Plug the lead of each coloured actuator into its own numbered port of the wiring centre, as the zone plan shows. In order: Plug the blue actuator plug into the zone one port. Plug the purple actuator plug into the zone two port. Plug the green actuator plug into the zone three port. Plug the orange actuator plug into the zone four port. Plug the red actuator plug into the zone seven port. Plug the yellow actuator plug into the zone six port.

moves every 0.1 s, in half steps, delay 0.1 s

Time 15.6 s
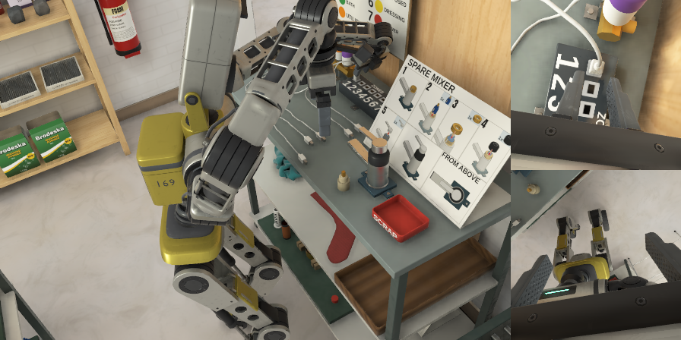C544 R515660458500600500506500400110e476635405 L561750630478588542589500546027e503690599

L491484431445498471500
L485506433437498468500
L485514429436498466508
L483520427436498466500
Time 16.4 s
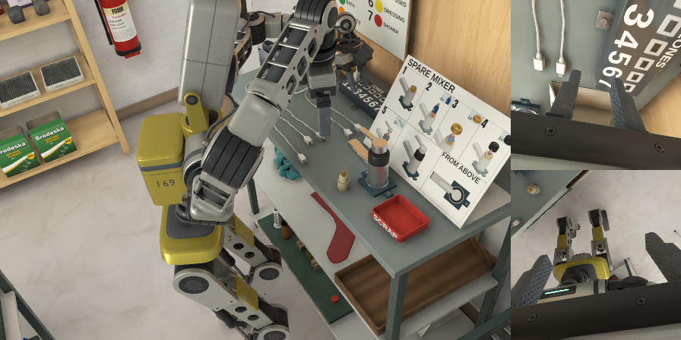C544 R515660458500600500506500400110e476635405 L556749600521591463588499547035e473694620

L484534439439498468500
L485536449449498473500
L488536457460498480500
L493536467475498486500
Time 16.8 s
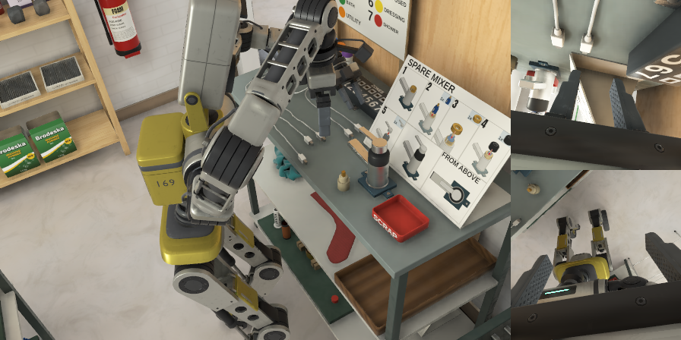C544 R515660458500600500506500400110e476635405 L553756587538561431588500548035e463701623

L498530476489498493500
L499518486496500498500
hold
hold
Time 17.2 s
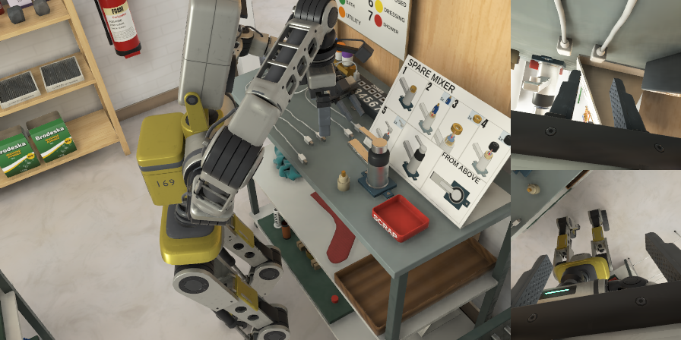C544 R515660458500600500506500400110e476635405 L552761581542550425587500549035e463705623

hold
hold
L507522489500504500489e518504494
L512542479500508500500e535512488
L510540479
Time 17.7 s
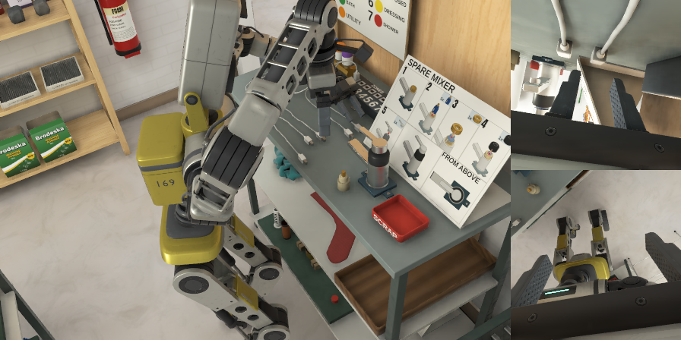C544 R515660458500600500506500400110e476635405 L553764579541550424588500547024e467706621

L503526490
L500512498
hold
hold
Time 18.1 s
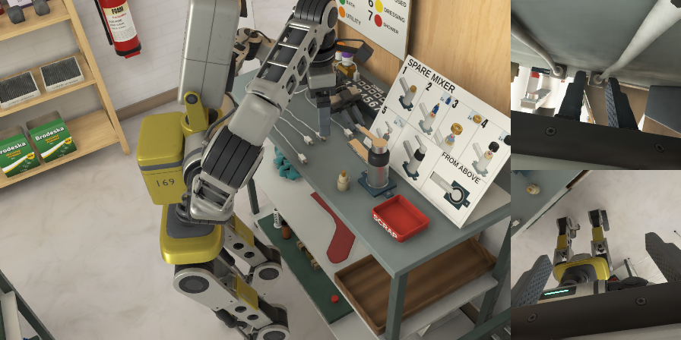C544 R515660458500600500506500400110e476635405 L553769578539550423589500546024e468707621

L500500500500500500475
hold
hold
hold
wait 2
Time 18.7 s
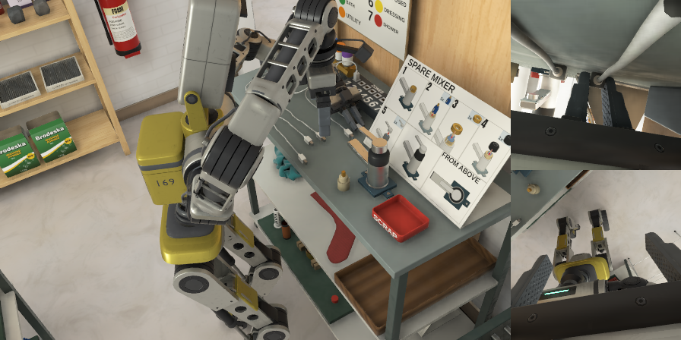C544 R515660458500600500506500400110e476635405 L553769577539550423589500546015e468707621

hold
hold
L503476508504500502500
L504452518511500505500
L507440531525502514500
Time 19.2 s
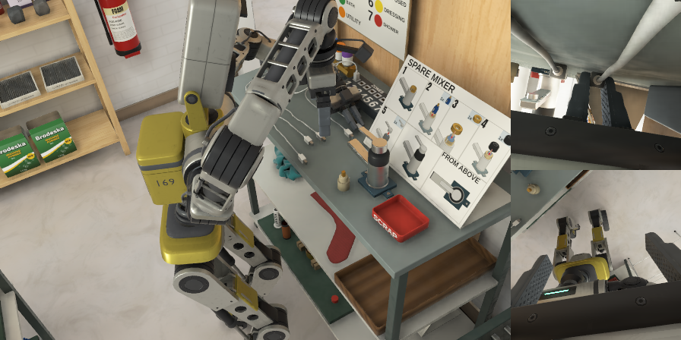C544 R515660458500600500506500400110e476635405 L554768578539551423589500546015e468707621

L509442547542502522500
L512450557553500527500
L512458563559500530500
L513466567561500532500e552454479
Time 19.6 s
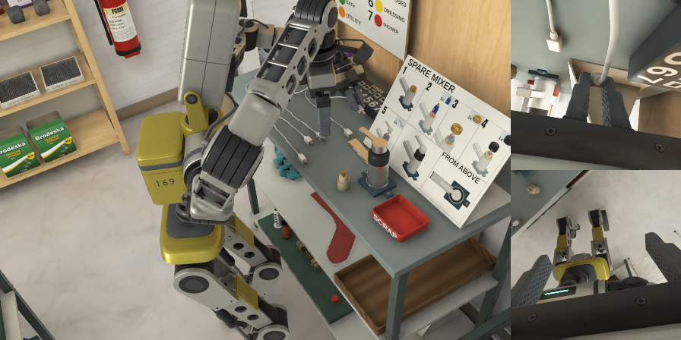C544 R515660458500600500506500400110e476635405 L555756587530574440589500545015e468699621

L513468569561498530500
L513472573561500530500
L513476573561500532500
L513482573561500532500
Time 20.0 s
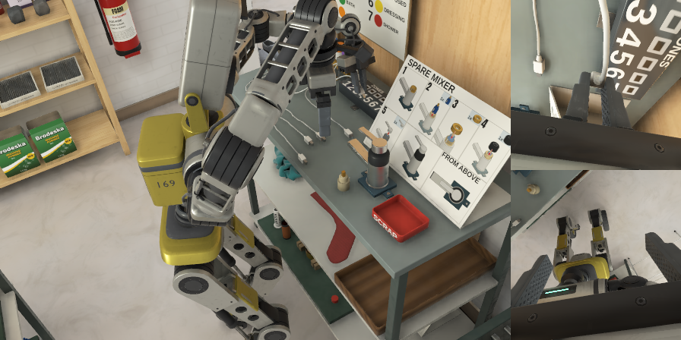C544 R515660458500600500506500400110e476636405 L558749602511597479589500546014e480690616

L513488571561500532500
L513496569559500530500
L512504565555500529500
L510516561545502524500
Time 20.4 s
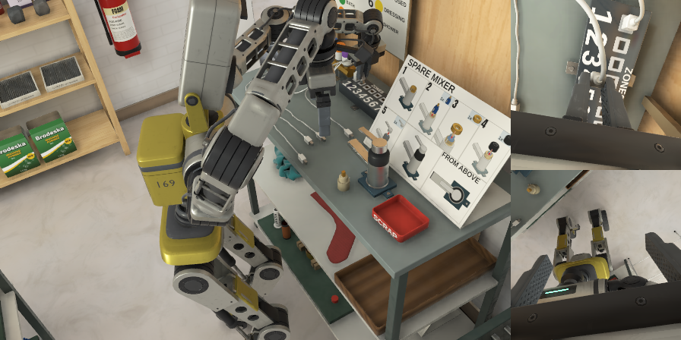C544 R515660458500600500506500400110e476636405 L561746617489597522589500546014e495685605

L509528553530502517500
L508536535515502509500
L504534518
L501520506
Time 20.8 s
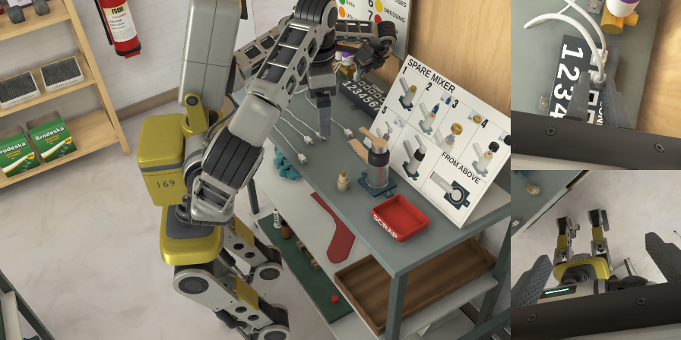C544 R515660458500600500506500400110e476636405 L563751629477587544589500546014e505691596

L500508502500500500500
hold
hold
hold
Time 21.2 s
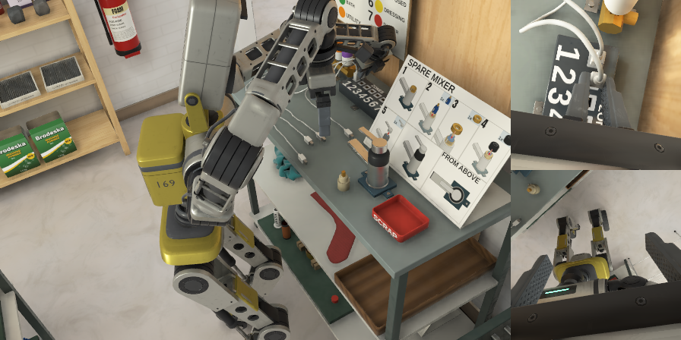C544 R515660458500600500506500400110e476636405 L563753629477587544589500546014e505692596

hold
L500508498
L498514498
L498518500
L498516502
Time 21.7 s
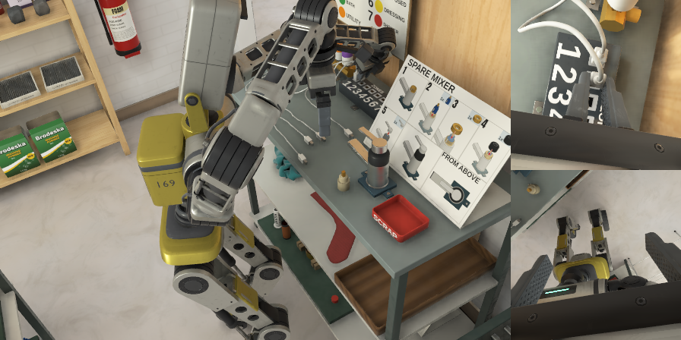C544 R515660458500600500506500400110e476636405 L563755629477587544589500546014e505692596

L500514500
L502514500
hold
hold
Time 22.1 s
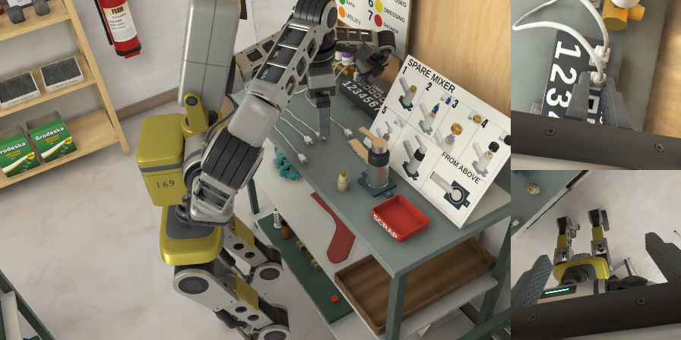C544 R515660458500600500506500400110e476636405 L563757629477586544589500546014e506694595

hold
L502512500
L502520500
L502526502
L502530502
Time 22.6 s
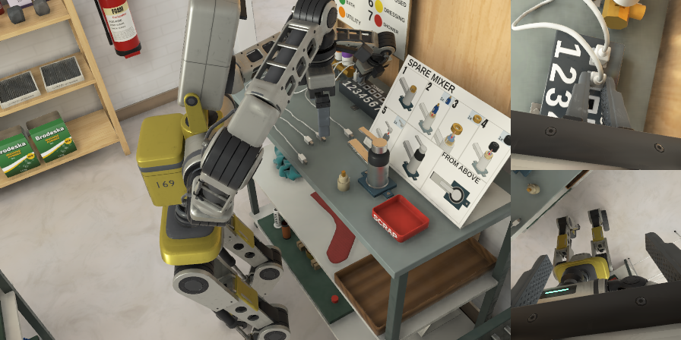C544 R514660458500600500506500400110e476636405 L563758629476586545589500546014e506694595

L502524502
hold
L502524502
hold
L502522502
L502512502
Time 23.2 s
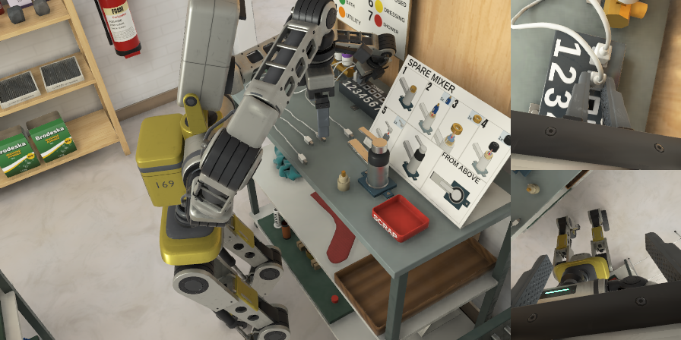C544 R514660457500600500506500400110e476636405 L563759629476586545589500546014e507695594

L502502502
L502500502
L502498502500500498513
hold
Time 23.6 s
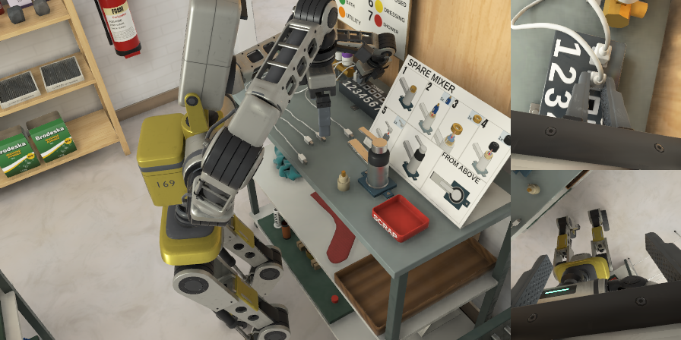C544 R515660458500600500506500400110e476636405 L563759629476586544589501546014e506695595

hold
hold
L500496498
L505478489
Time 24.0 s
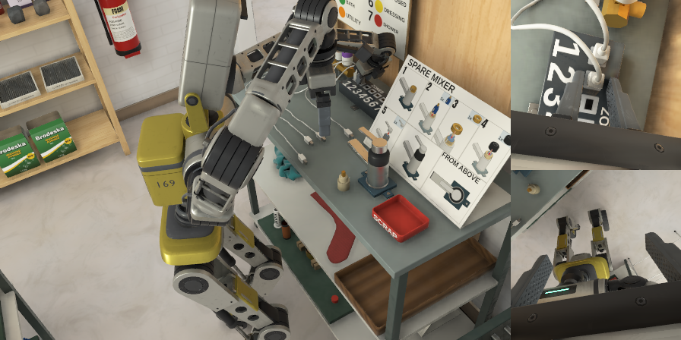C544 R515660458500600500506500400110e476636405 L563759629477586545589500546027e506694595

L510454477498500500500
L502434456491500495500
L486430437481500490500e461436536
L463452433466500481500e428450567
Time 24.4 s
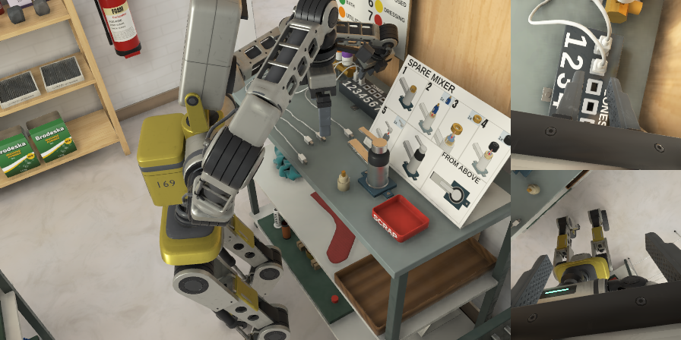C544 R515660458500600500506500400110e476636405 L563748622479589541589500546027e505689596

L443480433451498475500
L431500434443498471500
L427508433443498470500
L425514431443498471500
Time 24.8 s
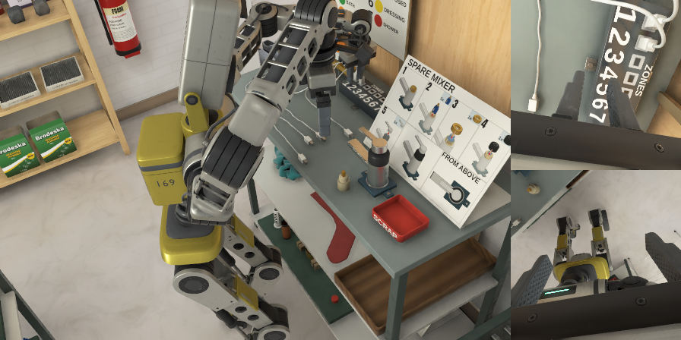C544 R515660458500600500506500400110e476635405 L550744606500600503588499547027e479685616

L423518431443498471508
L421524433445498471500
L419526434445500471500
L421526433443500471500
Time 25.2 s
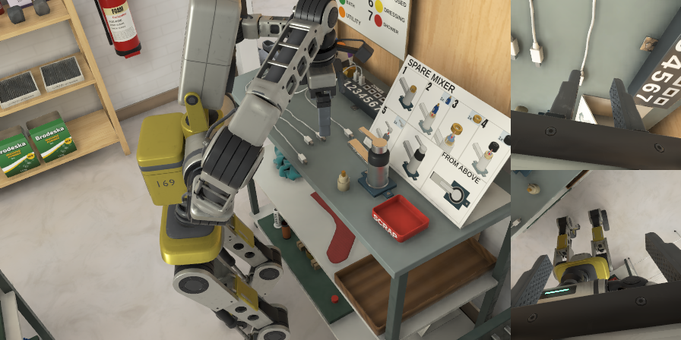C544 R515660458500600500506500400110e476635405 L535748594518593469588498548035e458694624

L423528435443498471500
L430530441445498473500e388542483
L434532446449498473500e403544475
L443532449457498476500e423532475
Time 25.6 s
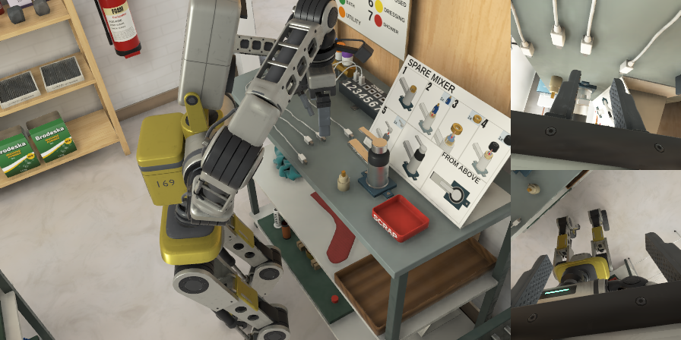C544 R515660458500600500506500400110e476635405 L518755579537565434587500549035e427705622

L451532457468500483500e450512483
L467530467481500492500e477498492
L482524480492500497500e496488500
L491514489
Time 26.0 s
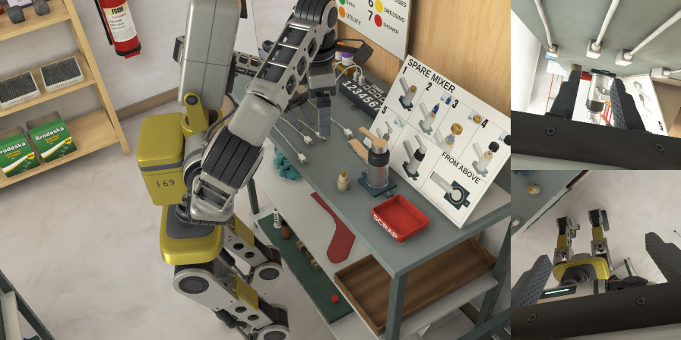C544 R515660458500600500506500400110e476635405 L511760572543551425587500549035e420707619

hold
L500502500500500500500
hold
hold
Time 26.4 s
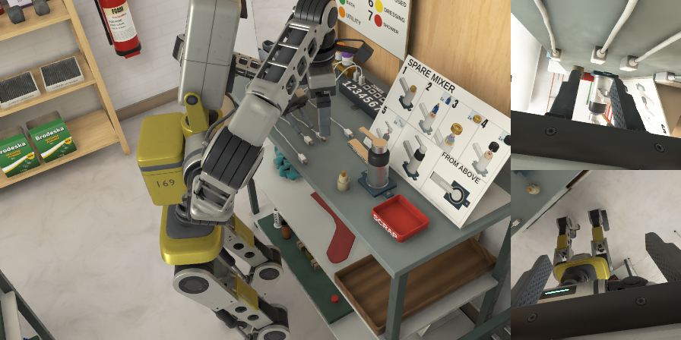C544 R515660458500600500506500400110e476635405 L510762571543550425587500549035e421706620

L505520489500504500489e527486511
L510540479500506500500e554482519
L510540481e552488515
L505526491e531490509
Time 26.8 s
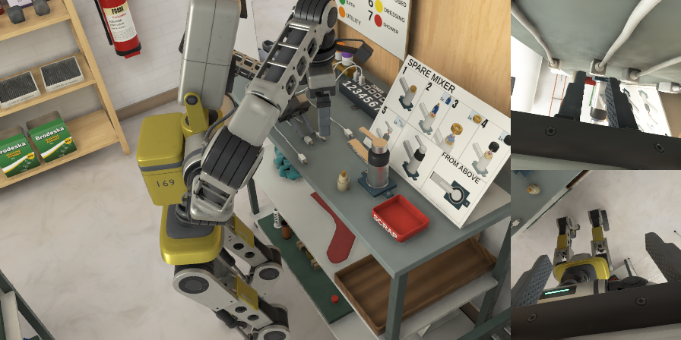C544 R515660458500600500506500400110e476635405 L512767568540550423588500547024e426704622

L502512498e514498503
Le504498502
L500500500
hold
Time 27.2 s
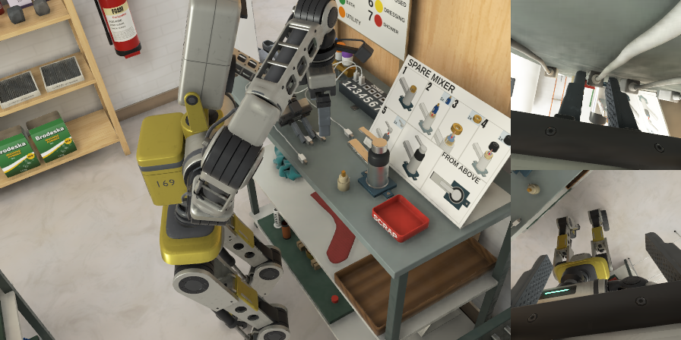C544 R515660458500600500506500400110e476635405 L512769568541550424588500547024e431702623

hold
L500500500500500500475
hold
hold
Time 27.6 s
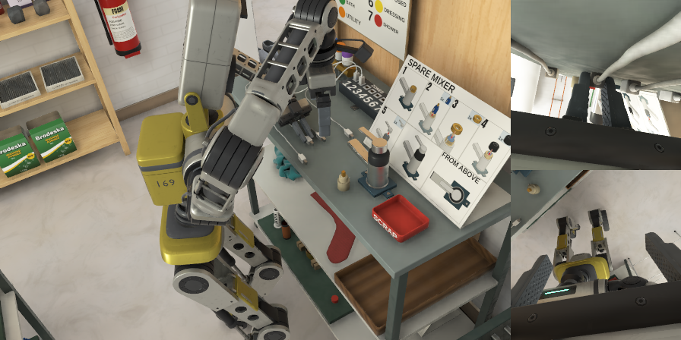C544 R515660458500600500506500400110e476635405 L512769568541550424588500547015e431702623

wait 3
L504474504
L511448511504500502500
L527432525517502510500
L542428540532502517500
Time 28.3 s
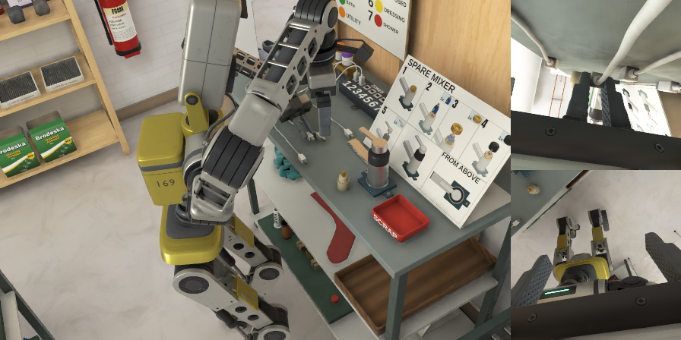C544 R515660458500600500506500400110e476635405 L513764569540551424588500547015e428702622

L553438551545502524500
L558452557551500527500
L562462560553498529500
L567468566555498529500
